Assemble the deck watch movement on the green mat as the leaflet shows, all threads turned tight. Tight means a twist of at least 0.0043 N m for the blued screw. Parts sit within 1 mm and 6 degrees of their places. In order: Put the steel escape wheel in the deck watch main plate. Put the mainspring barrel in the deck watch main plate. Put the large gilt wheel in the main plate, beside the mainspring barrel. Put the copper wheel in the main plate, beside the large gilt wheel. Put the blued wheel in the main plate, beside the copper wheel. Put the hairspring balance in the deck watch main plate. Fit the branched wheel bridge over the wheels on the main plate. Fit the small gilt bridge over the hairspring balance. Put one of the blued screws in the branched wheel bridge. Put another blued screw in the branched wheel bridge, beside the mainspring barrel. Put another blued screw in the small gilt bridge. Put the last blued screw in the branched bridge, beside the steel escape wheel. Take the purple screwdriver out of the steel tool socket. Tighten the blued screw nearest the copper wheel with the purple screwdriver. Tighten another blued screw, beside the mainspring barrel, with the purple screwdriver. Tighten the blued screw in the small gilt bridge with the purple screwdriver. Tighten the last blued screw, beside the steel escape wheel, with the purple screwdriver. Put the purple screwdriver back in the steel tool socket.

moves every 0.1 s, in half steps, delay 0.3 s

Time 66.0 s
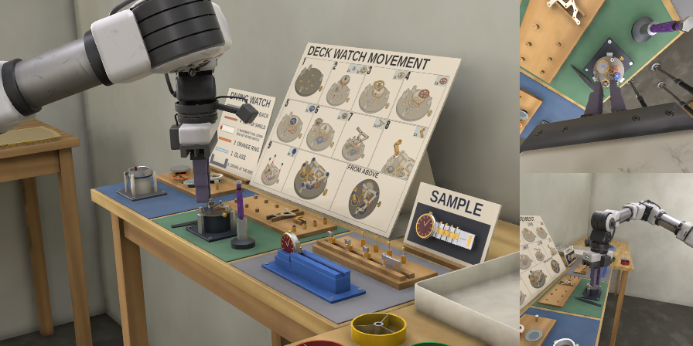C515 R472599590500600500494500400014e476521502

hold
hold
hold
R500500500500500500510
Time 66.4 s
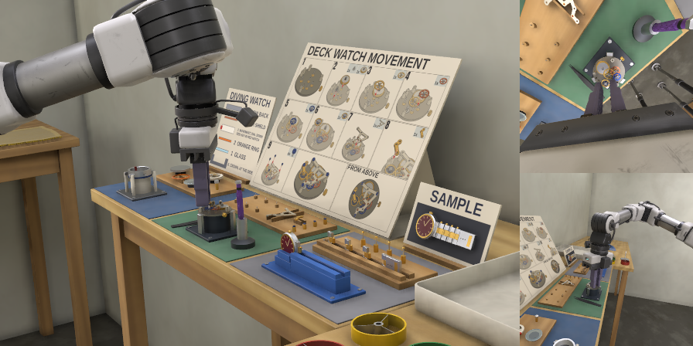C515 R471600590500600500494500400014e476523502

R500500500500500500504
hold
hold
hold
hold
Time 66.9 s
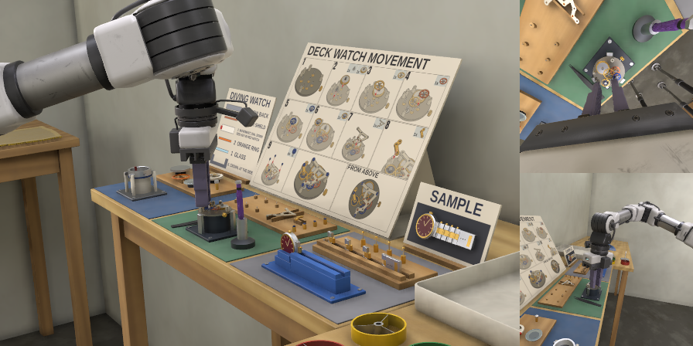C515 R471600590500600500494500400024e476523502

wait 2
R500494500
R503486500500500500529
R522482504
R545486509
